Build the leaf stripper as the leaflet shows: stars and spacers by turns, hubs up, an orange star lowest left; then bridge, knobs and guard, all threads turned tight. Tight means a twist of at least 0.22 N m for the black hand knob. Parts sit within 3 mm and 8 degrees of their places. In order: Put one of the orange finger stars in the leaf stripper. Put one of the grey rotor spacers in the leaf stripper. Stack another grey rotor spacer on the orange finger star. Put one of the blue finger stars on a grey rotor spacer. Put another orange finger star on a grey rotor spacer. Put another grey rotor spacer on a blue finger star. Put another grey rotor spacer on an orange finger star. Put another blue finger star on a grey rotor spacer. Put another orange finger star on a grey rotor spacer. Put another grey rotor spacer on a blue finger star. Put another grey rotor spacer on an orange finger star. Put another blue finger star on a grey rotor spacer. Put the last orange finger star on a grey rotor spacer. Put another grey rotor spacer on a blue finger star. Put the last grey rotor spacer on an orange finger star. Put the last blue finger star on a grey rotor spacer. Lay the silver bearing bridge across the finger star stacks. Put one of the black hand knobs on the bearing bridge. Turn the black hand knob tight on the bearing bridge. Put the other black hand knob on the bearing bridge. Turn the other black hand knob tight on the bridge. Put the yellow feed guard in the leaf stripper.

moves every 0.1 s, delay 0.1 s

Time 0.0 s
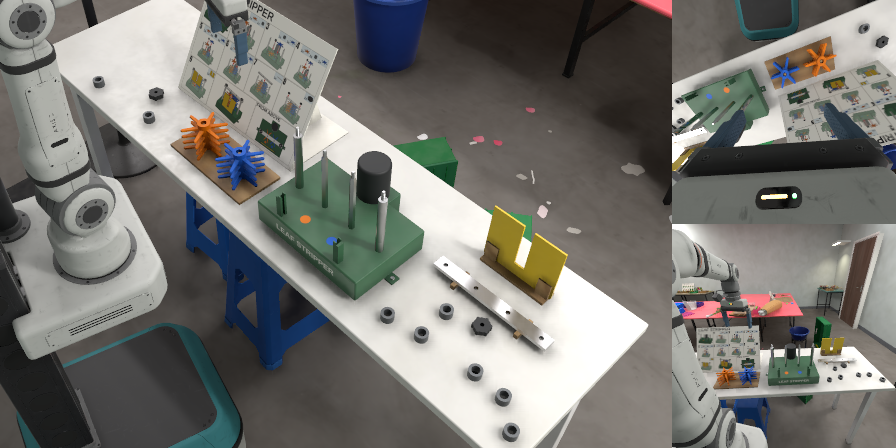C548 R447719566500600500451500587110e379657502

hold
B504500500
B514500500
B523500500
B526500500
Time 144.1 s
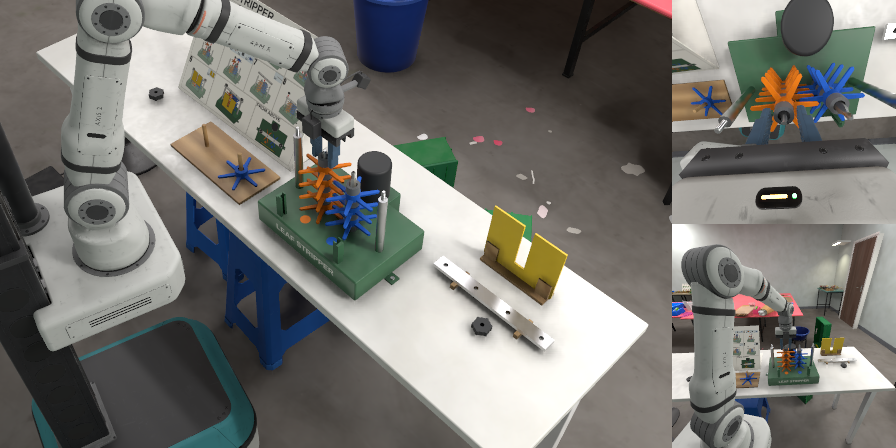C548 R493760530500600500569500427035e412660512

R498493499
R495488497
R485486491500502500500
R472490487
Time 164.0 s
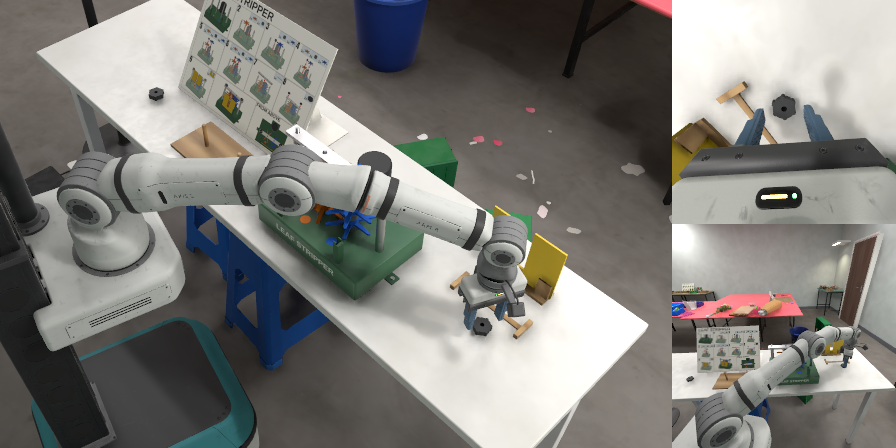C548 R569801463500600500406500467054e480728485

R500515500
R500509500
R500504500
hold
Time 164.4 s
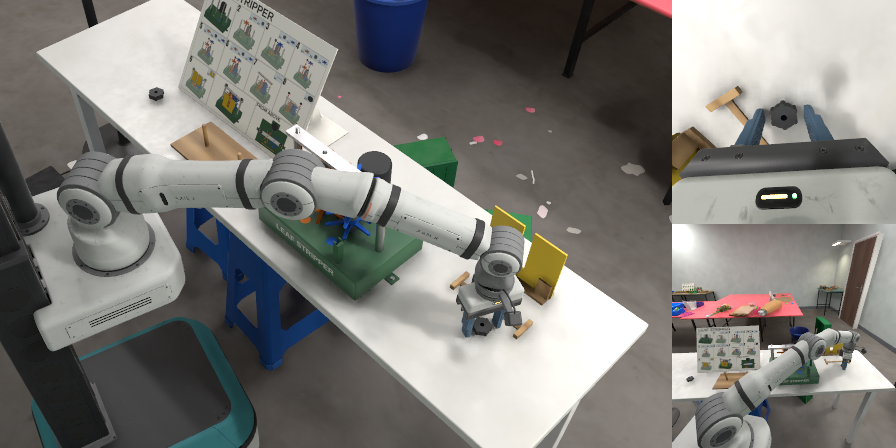C548 R569807463500600500406500467054e481730485

hold
R500500500501500500471
hold
R499500500500500500500
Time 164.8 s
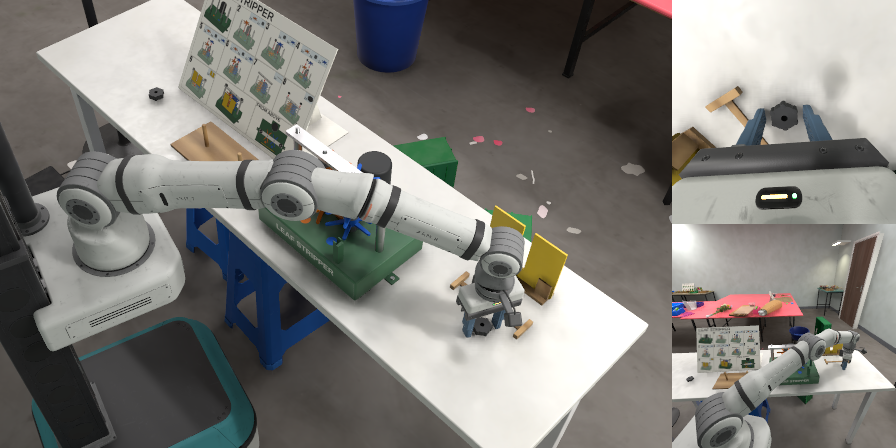C548 R570808463500600500406500467047e481731485

R499499500
hold
hold
hold
hold
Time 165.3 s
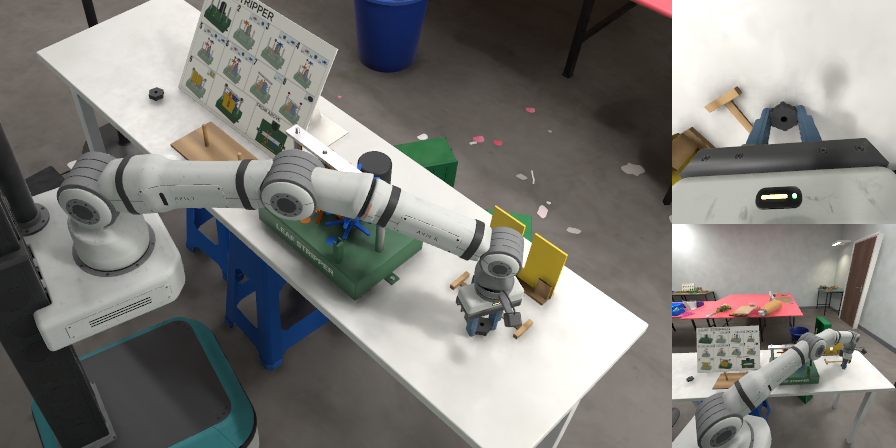C548 R569808463500600500406500467035e481730485

R501490501
R502478504500499500500
R501462512500498500500
R498452522500497500500
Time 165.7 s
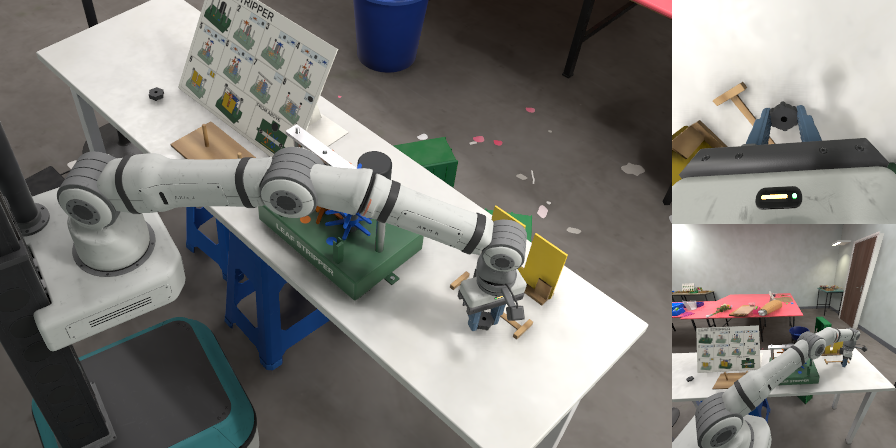C548 R570802465500600500406500466035e481729485

R490446532500496500500
R482446538500494500500
R473449542500491500500
R467454544500488500500
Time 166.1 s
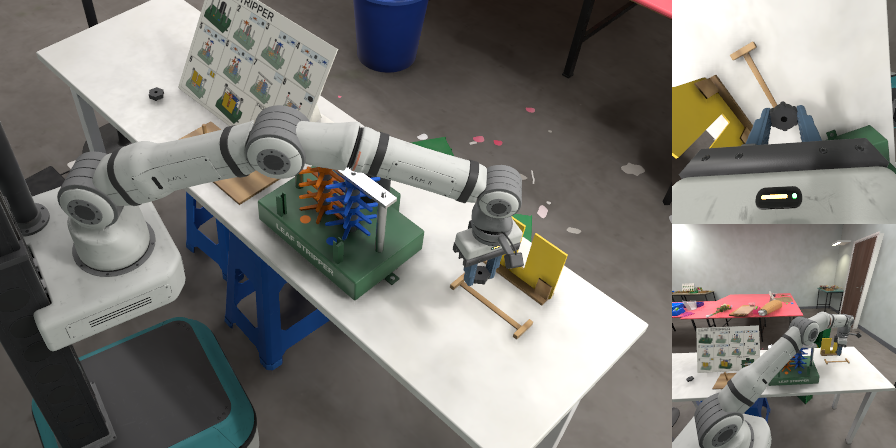C548 R565781478501600500408500460035e475712492

R462459545501486501500
R459463544501484501500
R455467544500481501500
R453469544500479500500
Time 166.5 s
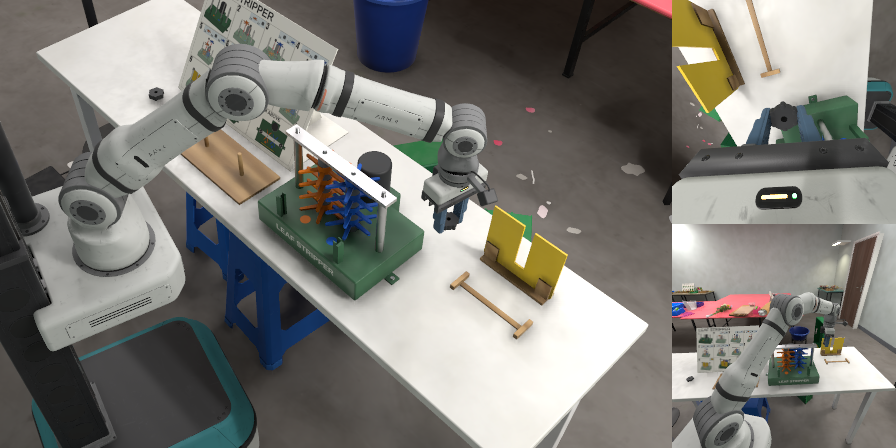C548 R549764496500600500419500442035e460689501

R451472544500478500500
R449475543501477501500
R447478542500476501500
R445480541500476501500
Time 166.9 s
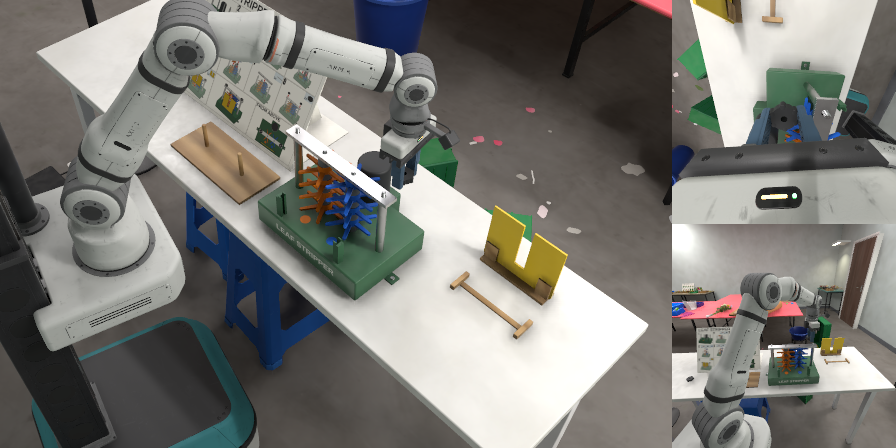C548 R531754512501600500438500421035e441673509

R444484540500476501500
R442487539501476501500
R440491537501475501500
R439493535500476501500
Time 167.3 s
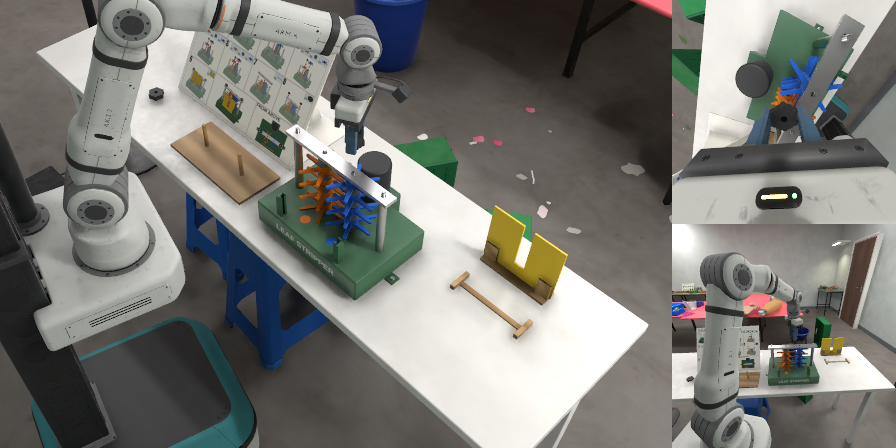C548 R504747530500600500472500404035e420663513

R439498531500478500500
R442502527501480501500
R454504519501485501500
R468504513500490501500
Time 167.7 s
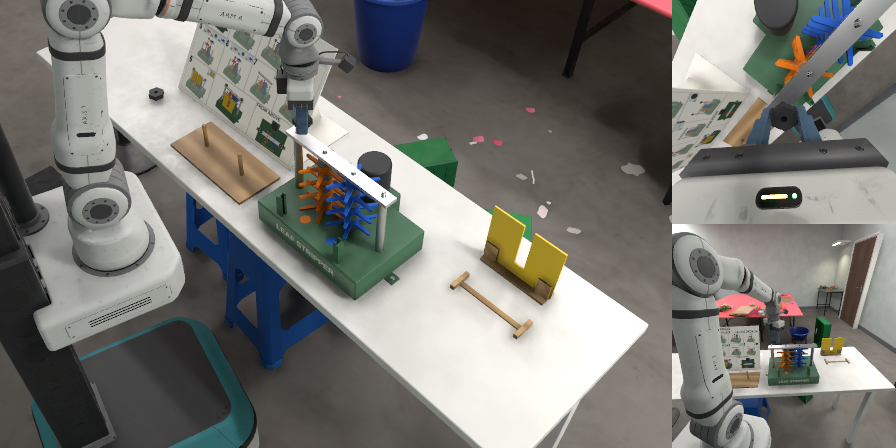C548 R482747541501600500500500400035e400658511

R484503506500495501500
hold
R500500500
R501500501500500500500
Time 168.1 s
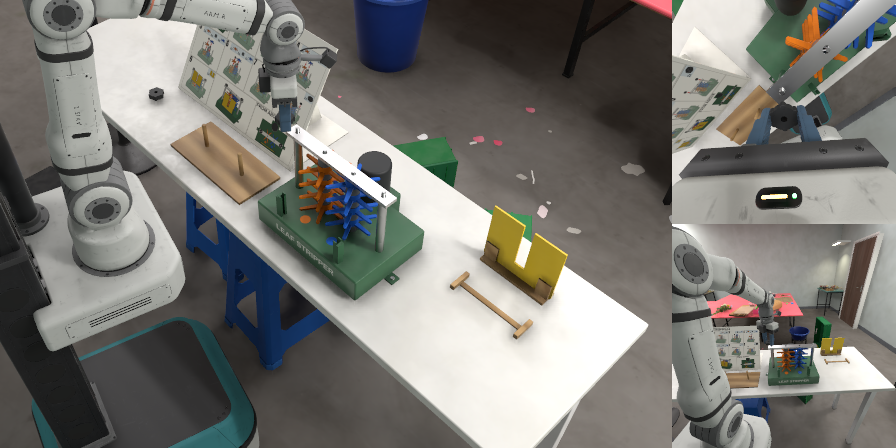C548 R473748544500600500509500400035e394657509

R501499501
R507499501
R514500501
R516502502
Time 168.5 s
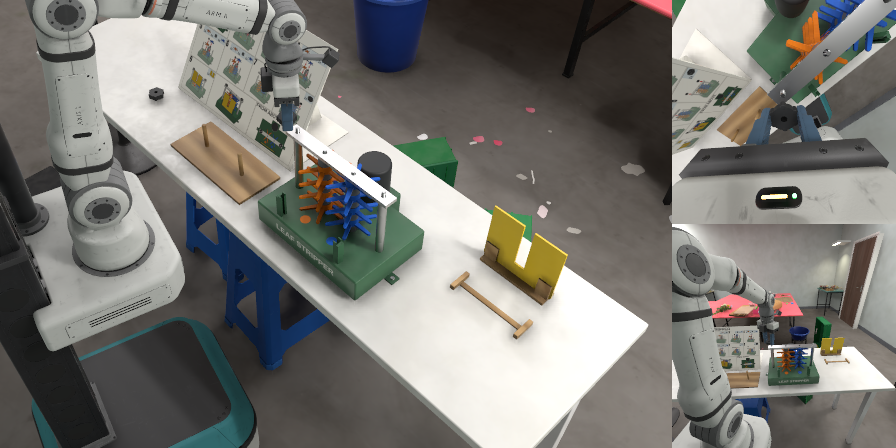C548 R475748544500600500509500400035e395657510

R513503501500500499500
R507504500
R502506500
R500508500
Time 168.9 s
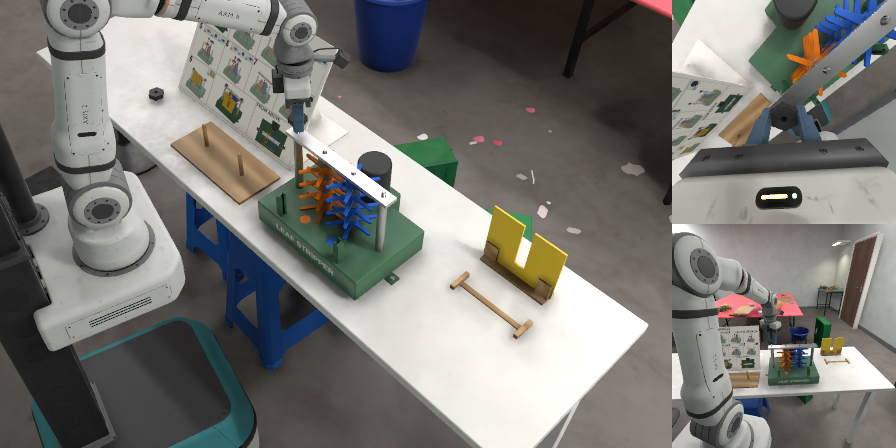C548 R480749545501600500509500400035e399658512

R500508500
R500507500
R500506500
hold
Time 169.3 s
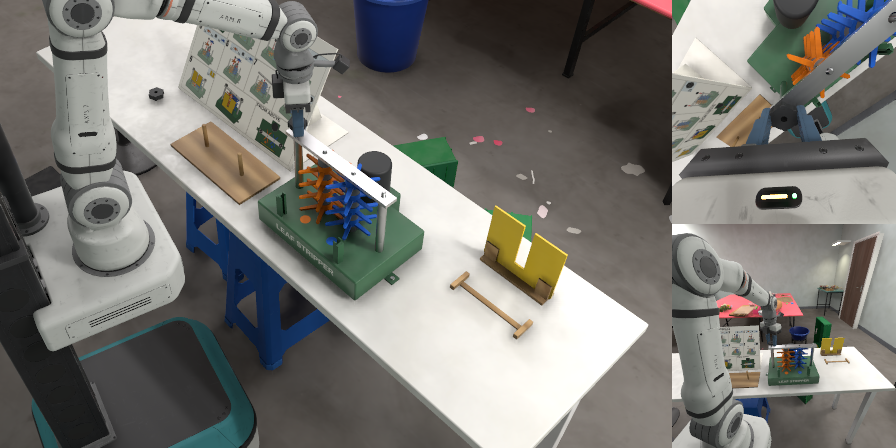C548 R480752545501600500509500400035e400658512

hold
R501500500
hold
R501500500500502500500
R501500500500515500500
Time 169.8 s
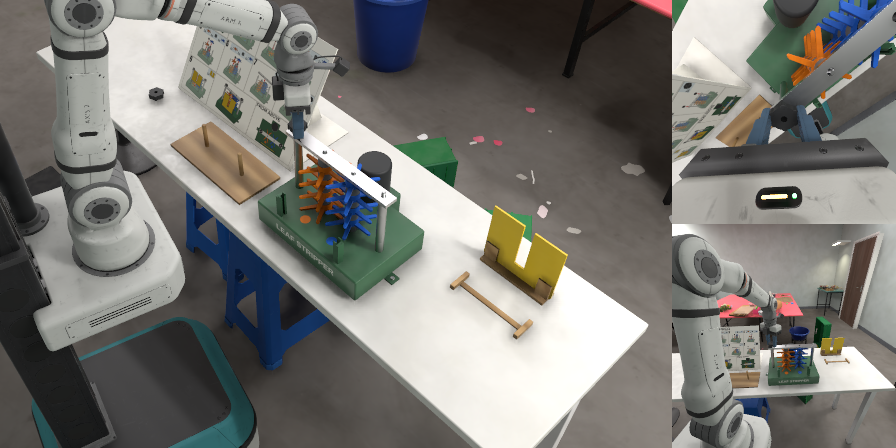C548 R480753545500600500509500400035e401658512

R501500500500530500500
R501499500500545499500
R501499500500555499500
R501499500500561499500
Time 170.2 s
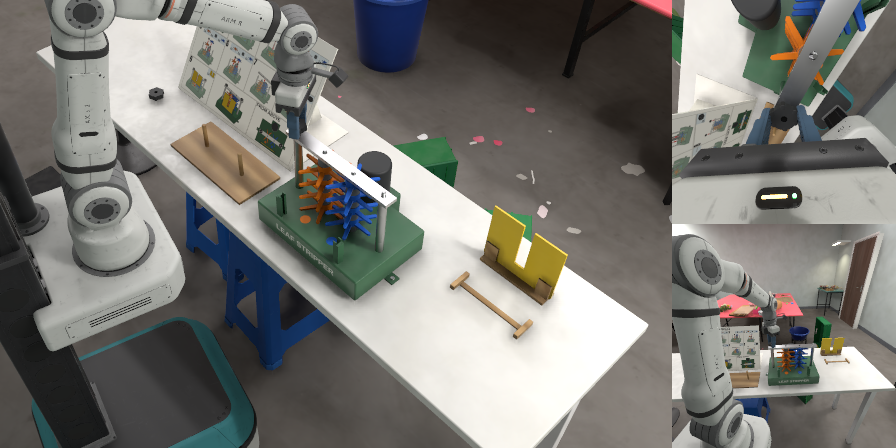C548 R479753545500600500463500407035e401658512

R501499500500562499500
R501499500500562499500
R501499500500562499500
R501499500500562499500
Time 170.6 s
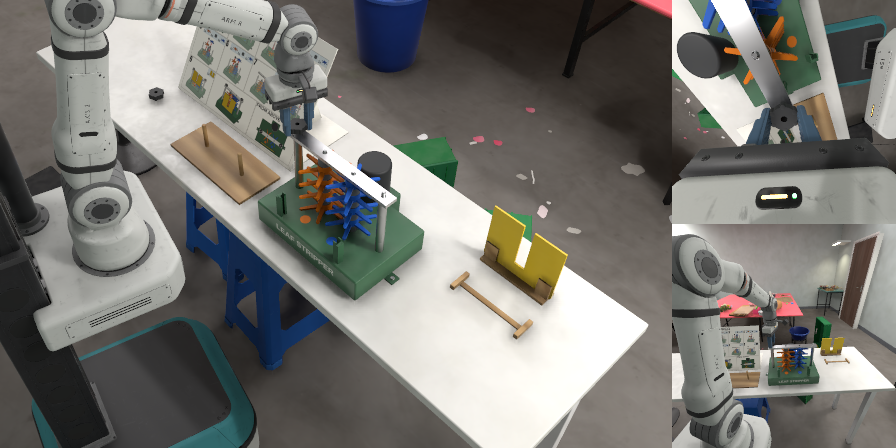C548 R479753545500600500409500459035e401658512

R501499500500562499500
R500499500500562499500
R500499500499562500500
R500499500499561500500
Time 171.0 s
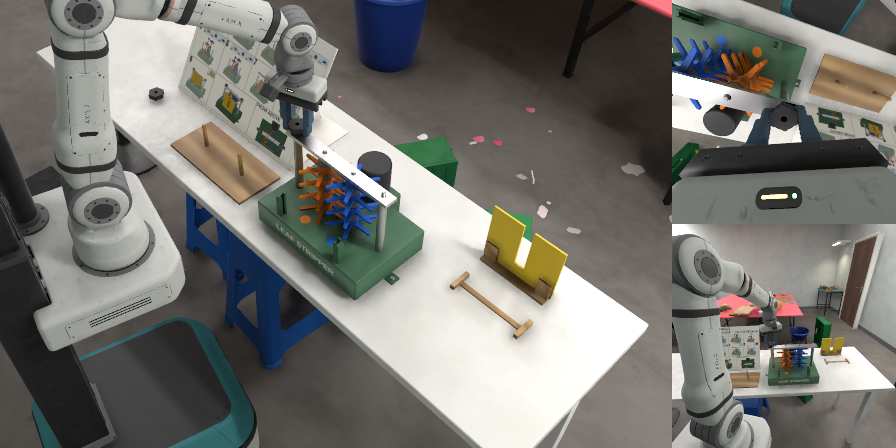C548 R479753545500600500415500553035e401658512

R500499500499561500500
R500499500499561500500
R500499500499562500500
R500499500500562500500
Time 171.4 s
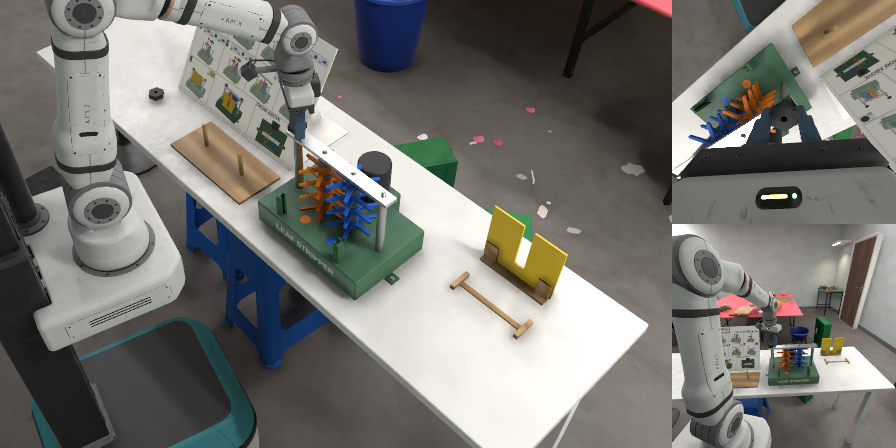C548 R479754545500600500486500599035e401658512

R500499501500561500500
R500499501499561500500
R500499501500562500500
R500499501500562500500
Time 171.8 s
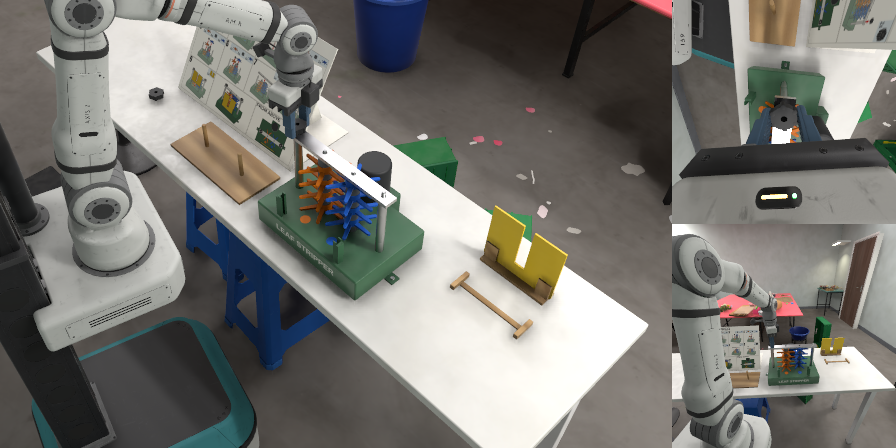C548 R479754545500600500567500574035e401658512

R500499501500561500500
R501499501500561500500
R501499501500562500500
R501499501500562500500
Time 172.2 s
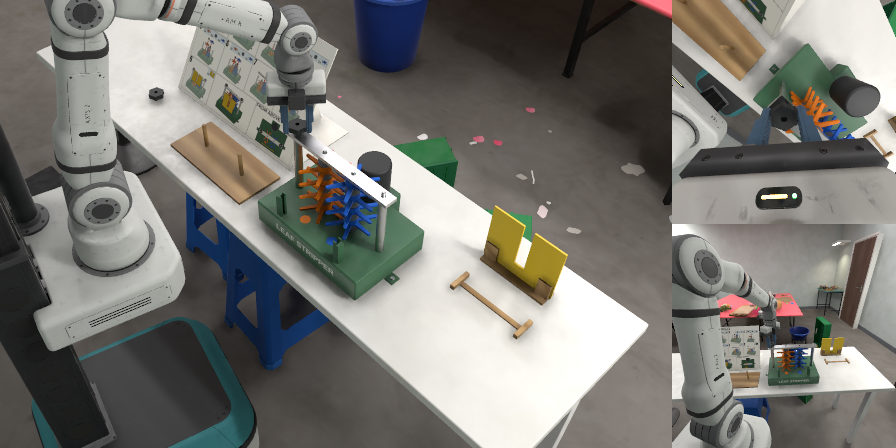C548 R479754545500600500600500497035e401658512

R501499501500560500500
R501499501500549500500
R501499501500536500500
R501499501500520500500
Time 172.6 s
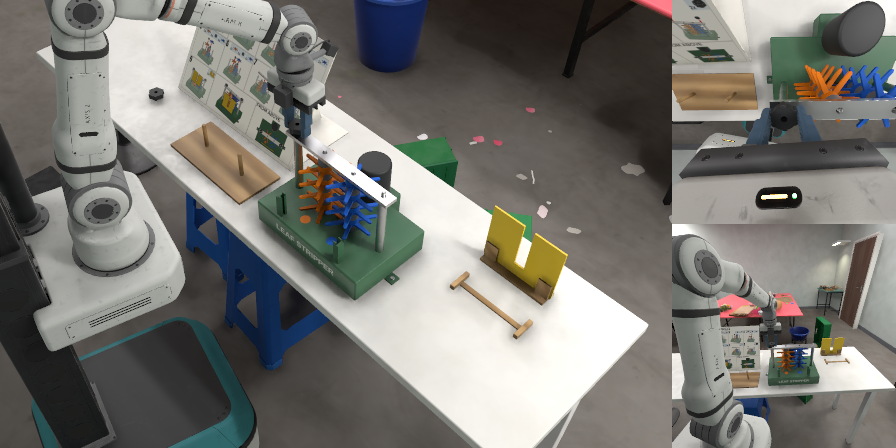C548 R479754545500600500570500429035e401658512

hold
hold
hold
R500500500500500500500
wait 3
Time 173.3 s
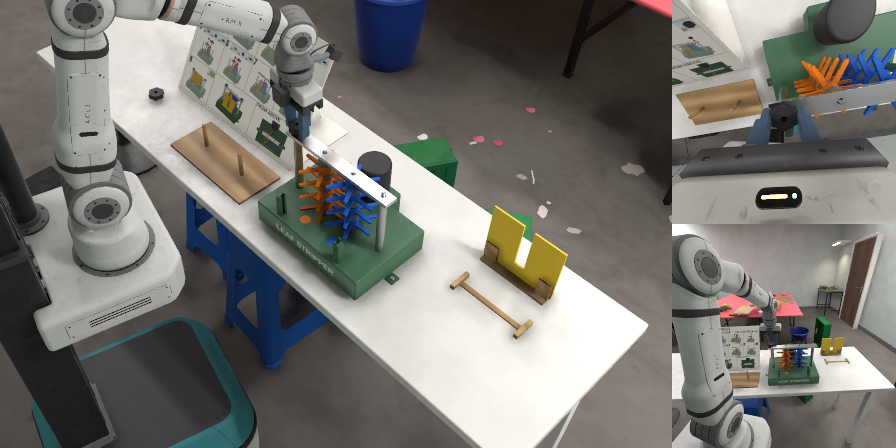C548 R479754545500600500561500421035e401658512

R500500500500500500512
hold
hold
hold
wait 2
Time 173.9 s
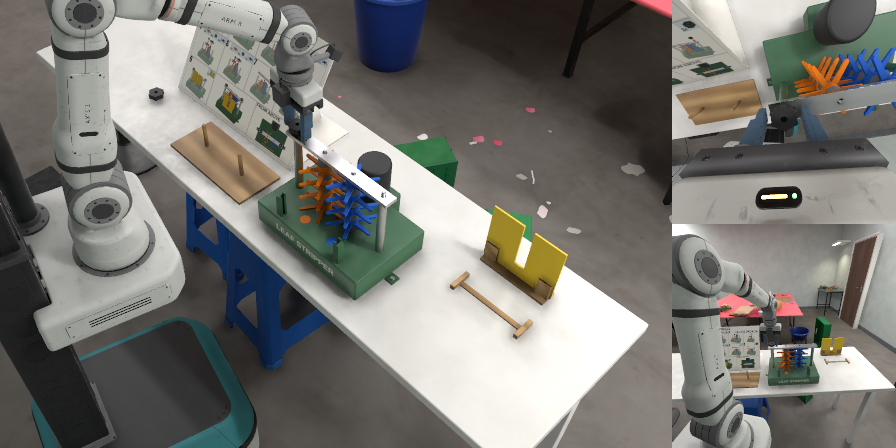C548 R479754545500600500561500421047e401658512

R500500500500494500500
R500499501500481500500
R500499501500466500500
R500499501500452500500
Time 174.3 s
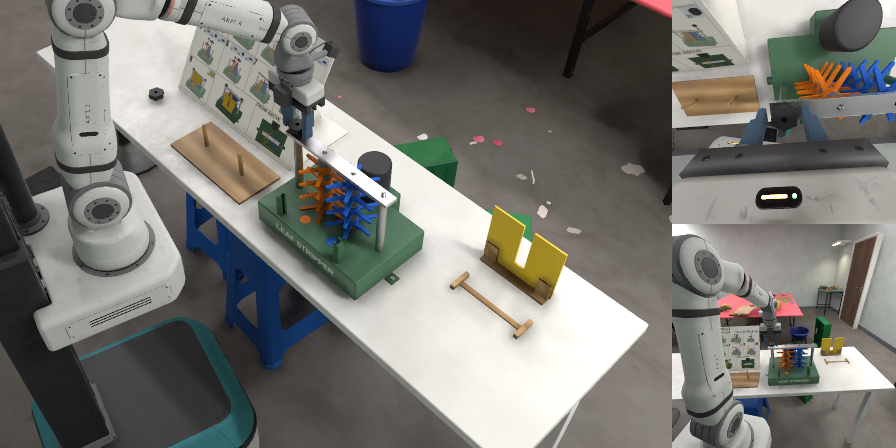C548 R480754545500600500574500432047e401658512

R499500500500443500500
R499500500500440501500
R499500500500440501500
R500500500500439500500
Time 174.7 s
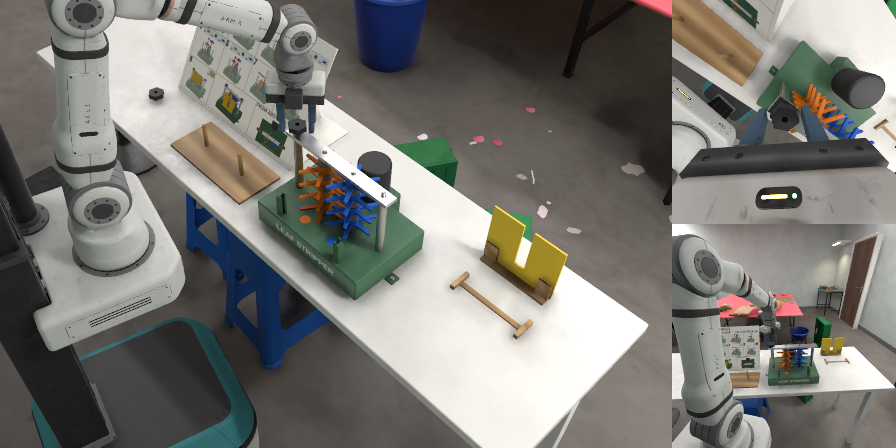C548 R479753545500600500600500505047e401658512

R499500499500439500500
R499499499500439500500
R500499499500439500500
R500500499500439500500
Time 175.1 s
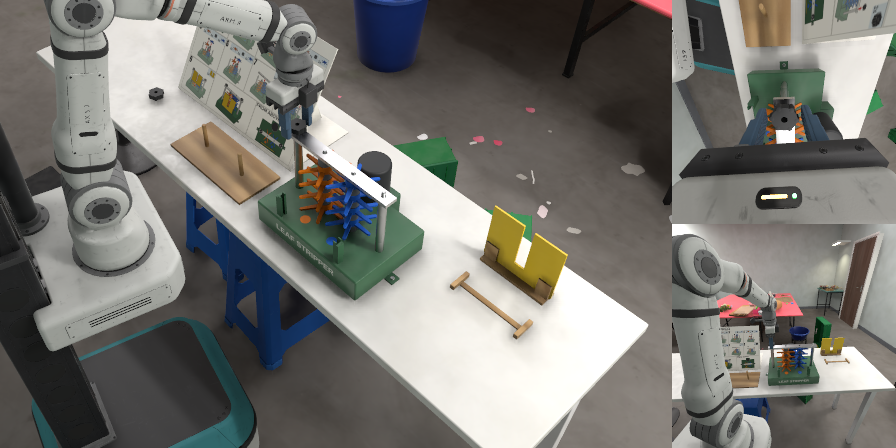C548 R479753545500600500560500580047e401658512

R500500499500440501500
R500500500500440501500
R501500500500439500500
R500500500500439500500
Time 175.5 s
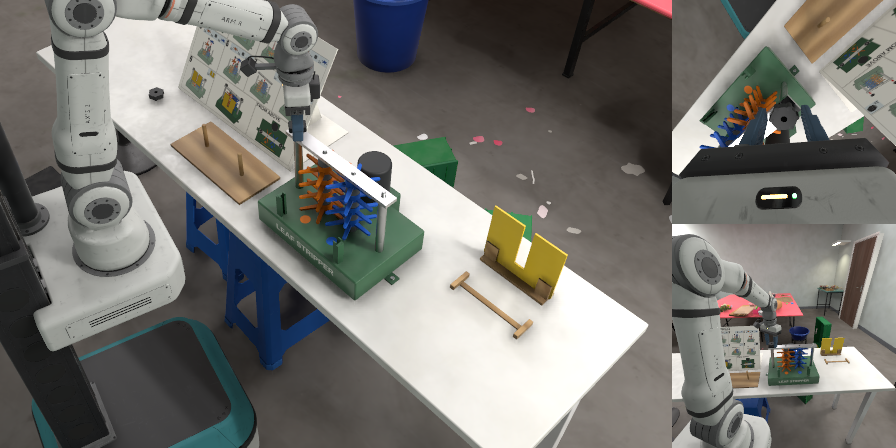C548 R479754545500600500479500598047e401658512

R500500499500439500500
R500500499500439500500
R500500500500439500500
R501499500500439500500
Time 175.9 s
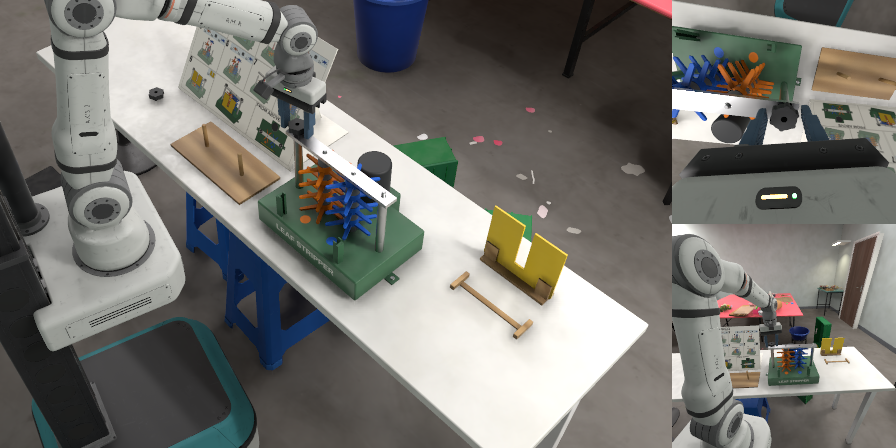C548 R479754544500600500412500547047e401658512

R501500500500439500500
R501500500500440500500
R500500500500440500500
R500499501500439500500
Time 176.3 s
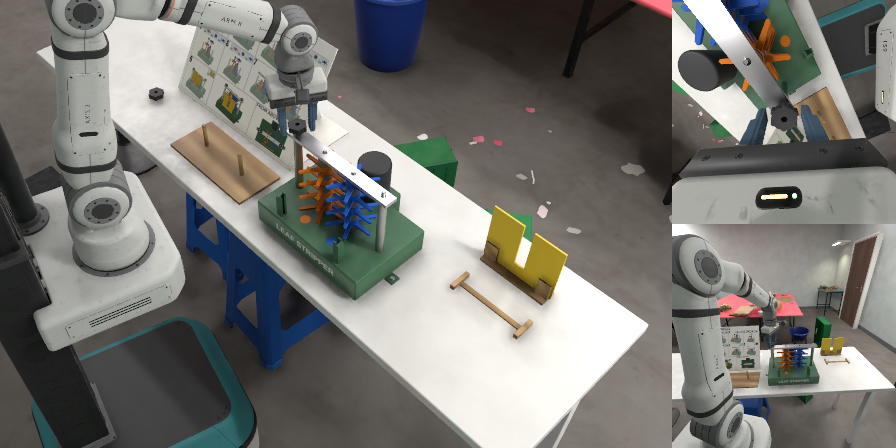C548 R480754545500600500404500474047e401658512

R500500500500443500500
R500500500500455500500
R500500500500469500478
R500500500500484500500
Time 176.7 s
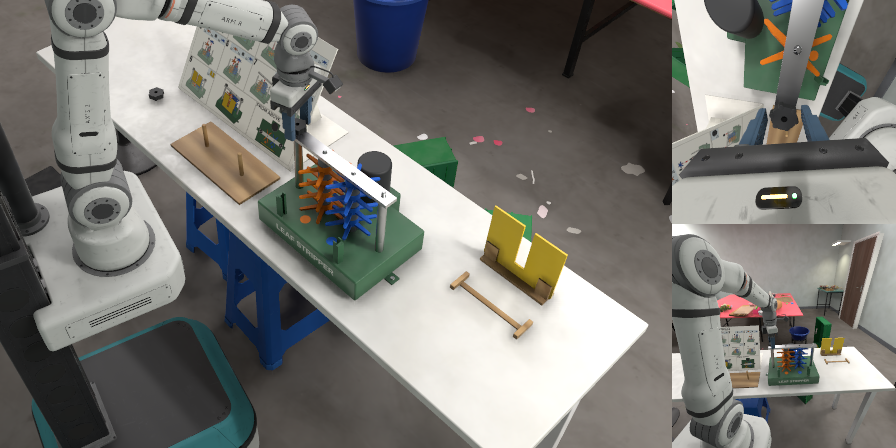C548 R480754545500600500454500411047e401658512

hold
hold
hold
hold
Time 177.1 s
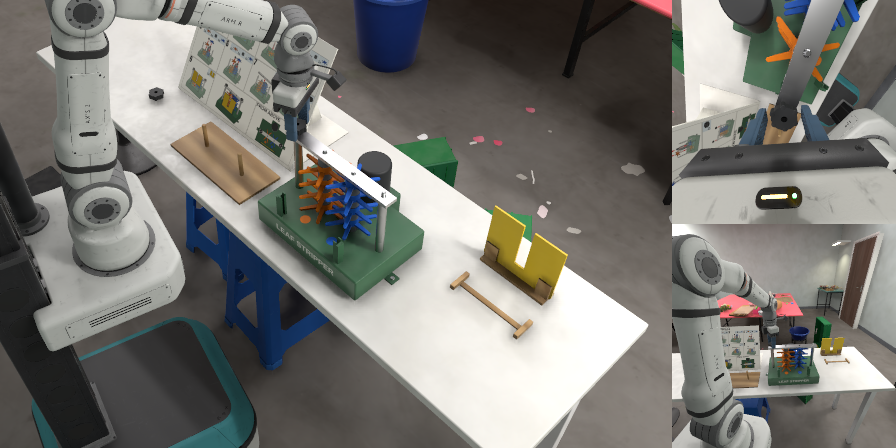C548 R480754545500600500462500407044e401658512

hold
hold
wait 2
R500499501500515500500
R500499500500531500500
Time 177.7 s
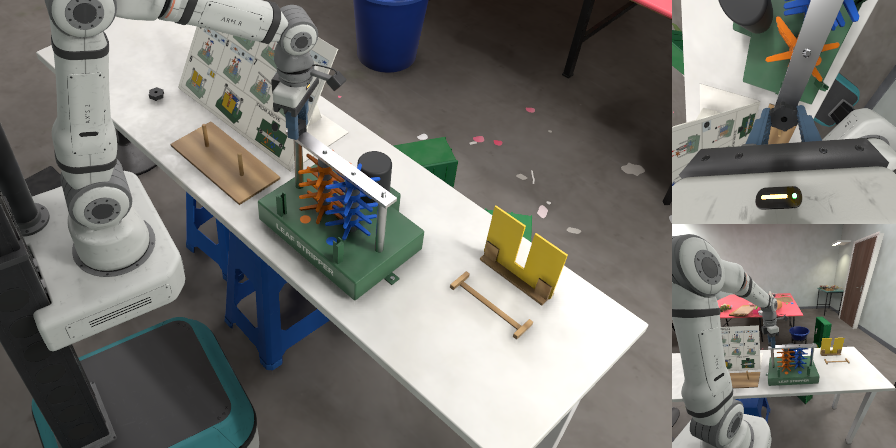C548 R480754545500600500462500407035e401658512

R500499501500546500500
R500499501500555500500
R500499501500559499500
R500499501500561499500
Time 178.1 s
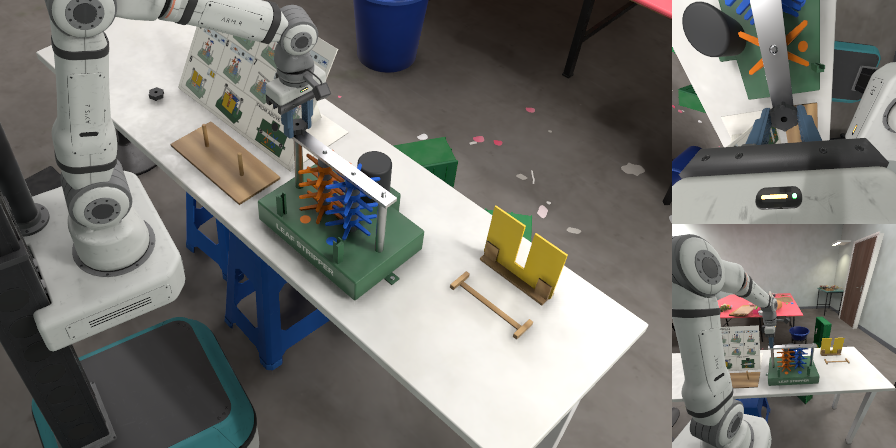C548 R479754545500600500417500444035e401658512

R501499501500561500500
R501499501500561500500
R501499501500561499500
R501500501500561500500
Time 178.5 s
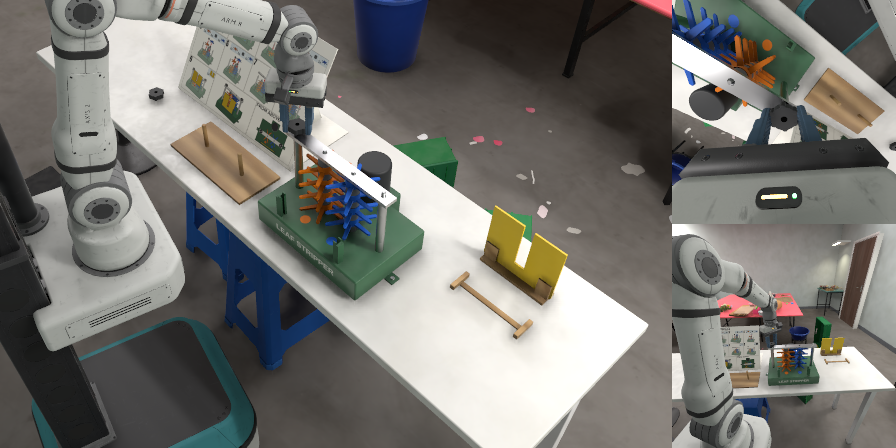C548 R479754545500600500403500526035e401658512

R501500501500561500500
R501500501500561500500
R501500501500561500500
R501500500499561500500
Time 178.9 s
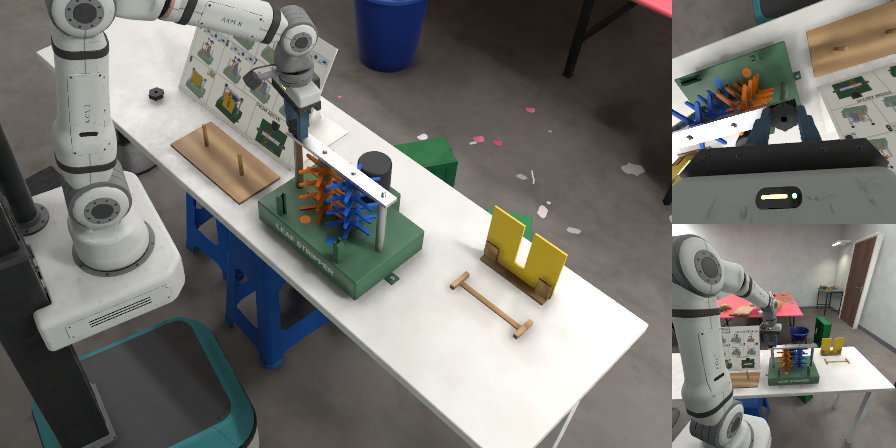C548 R479754545500600500457500590035e401658512

R501500500500561500500
R501500500500561500500
R501500500499561500500
R501500500500561500500
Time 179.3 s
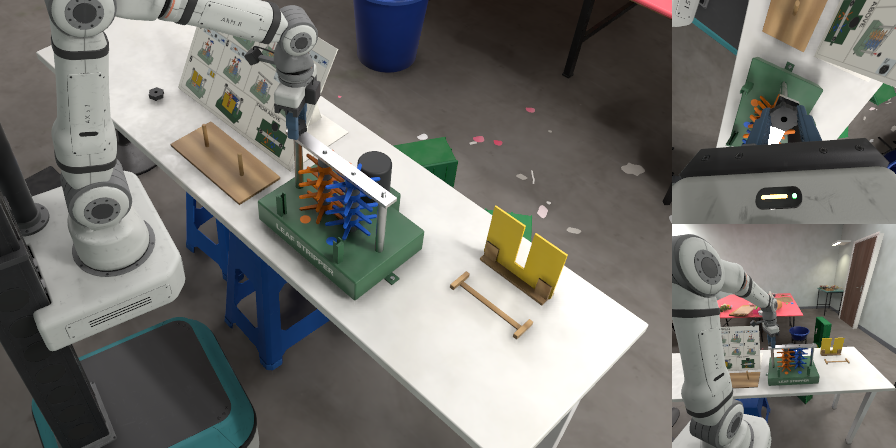C548 R479754545500600500541500591035e401658512

R501500500500561500500
R501500500500561500500
R501500500500561500500
R501500500500561500500
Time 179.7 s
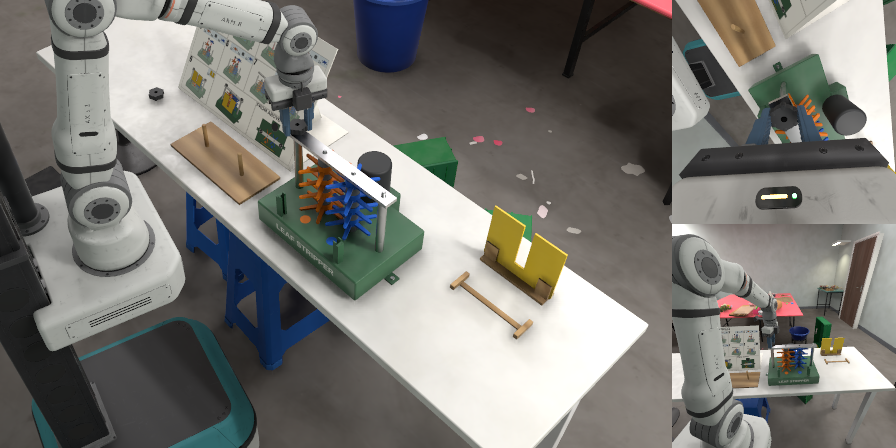C548 R479754545500600501596500528035e401658512

R501500500500561500500
R501500500500559500500
R500500500500549500500
R500500500500536500500
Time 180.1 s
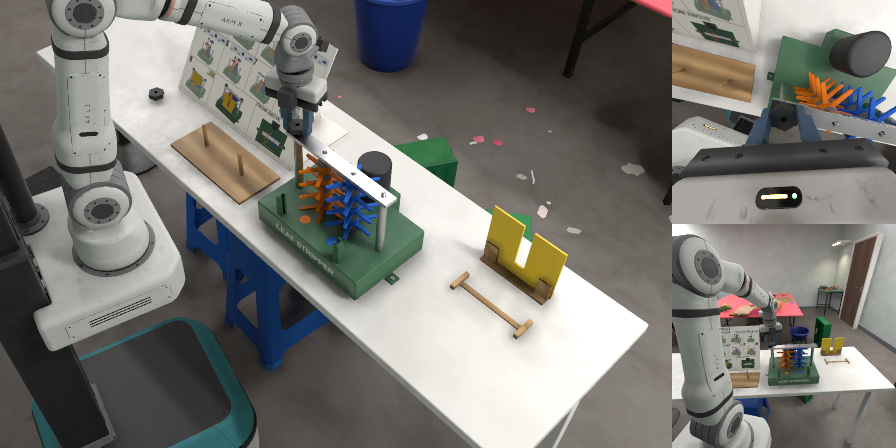C548 R479754545500600500584500445035e401658512

R500499500500520500500
hold
hold
hold
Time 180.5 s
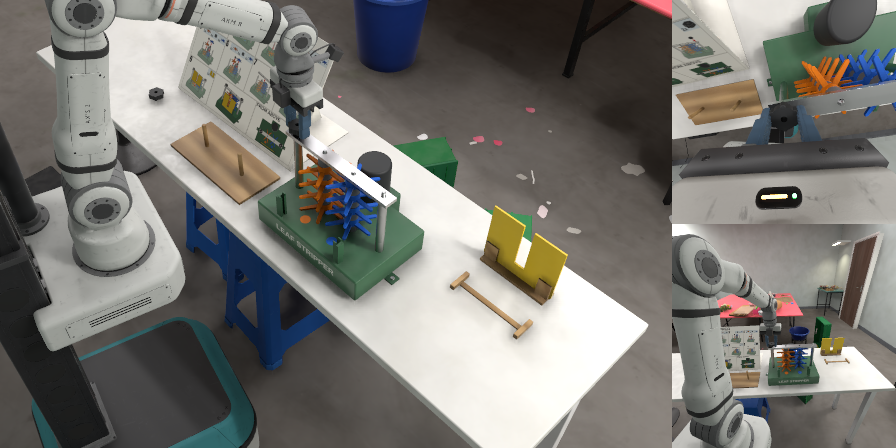C548 R480754545500600500561500421035e401658512

hold
hold
hold
hold
R500498500500500500512
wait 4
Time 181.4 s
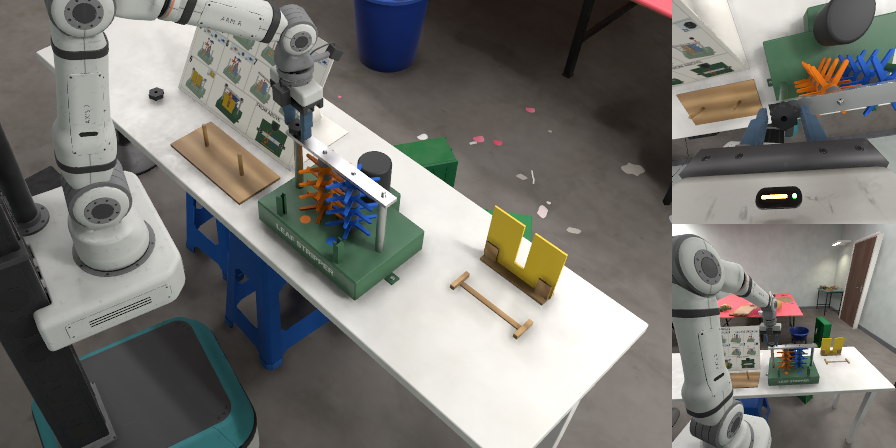C548 R480753545501600500561500421047e401658512

hold
R500500500500492500500
R500500500500479500500
R500500500500463500500
R500500500500450500500
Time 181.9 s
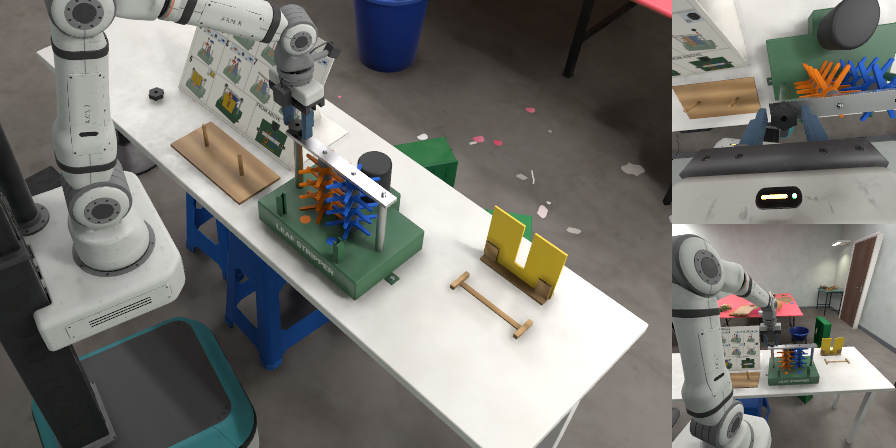C548 R480753545500600500571500429047e401658512

R500500500500442500500
R500500500500440500500
R500500500500439501500
R500500499500439501500
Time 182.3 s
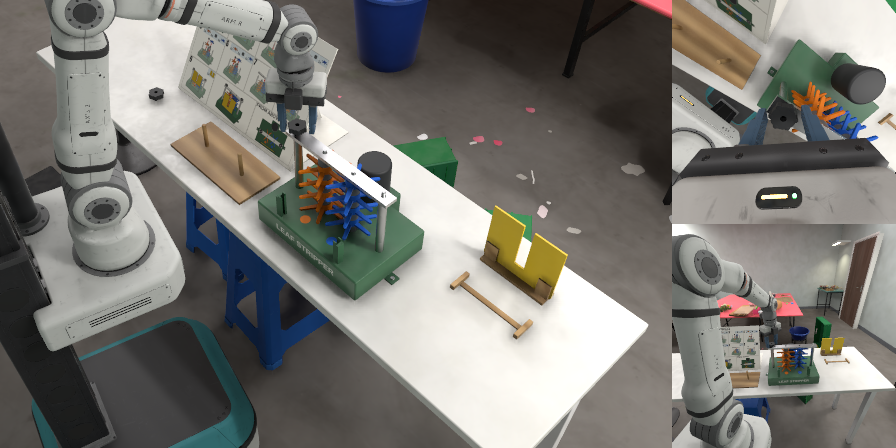C548 R480753545500600500600500499047e401658512

R500500499500439500500
R499500500500439500500
R499500500500439500500
R500500500500439500500
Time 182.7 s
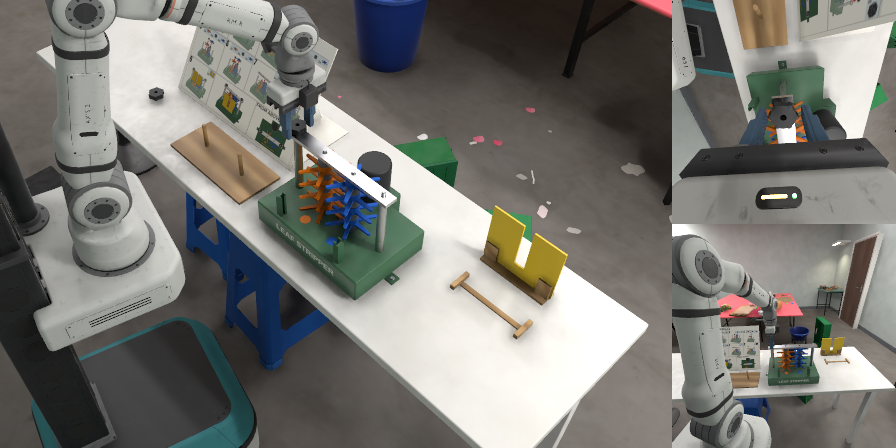C548 R480754545500600500566500575047e401658512

R500500500500440500500
R500499500500440500500
R500500500500439500500
R500500500500439500500
